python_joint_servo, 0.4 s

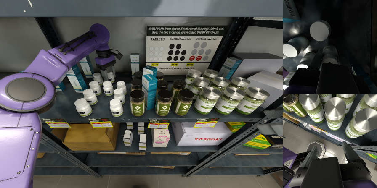R joints 137 106 99 124 -5 -142 52, 305 -394 1300, 43 31 -85, 58 -82 0, 82. L joints 127 10 48 39 1 -124 123, 628 187 1270, 0 0 -100, 87 -50 0, 47. Torso joints 826. Base. Head 0 40. Camera 135 0 1552, 77 0 -64, 0 -100 0
right.servo_j([2.398, 1.853, 1.735, 2.164, -0.082, -2.474, 0.902])
right.gripper.move(0.082)
left.servo_j([2.214, 0.175, 0.841, 0.679, 0.012, -2.169, 2.145])
left.gripper.move(0.047)
torso.move(0.826)
base.move(0.000, 0.000, 0.000)
head.move(0.000, 0.698)

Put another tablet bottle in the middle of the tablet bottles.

right.servo_j([2.398, 1.856, 1.739, 2.168, -0.078, -2.476, 0.906])
left.servo_j([2.377, 0.433, 0.915, 1.111, -0.263, -1.794, 2.059])
left.gripper.move(0.043)
